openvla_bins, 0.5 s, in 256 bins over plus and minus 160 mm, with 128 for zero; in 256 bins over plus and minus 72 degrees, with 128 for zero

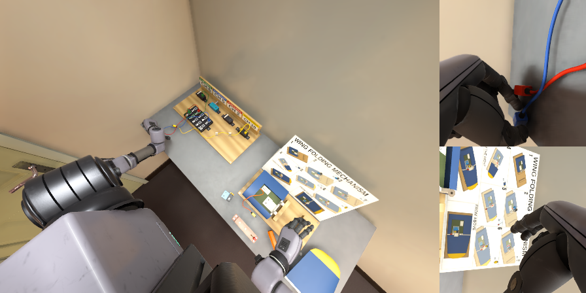R 317 355 579, 86 21 47, 14 -97 19, 96, tips 15 -12 123, 26 105 124, 5 106 125, -16 106 122, -40 102 103. L -464 -111 963, -67 26 70, 9 96 -27, 9, tips 16 -29 124, 22 -64 126, 5 -44 74, -11 -40 66, -27 -38 59. Base. Head 46 69. Camera 873, 0 -36 -93

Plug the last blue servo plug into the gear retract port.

128 128 128 128 128 128 255 128 128 128 128 128 128 128 128 128 128 128 128 128 128 128 128 128 128 128 128 128 0 127 124 128 127 135 128 128 128 128 128 128 128 128 128 128 128 128 128 128 128
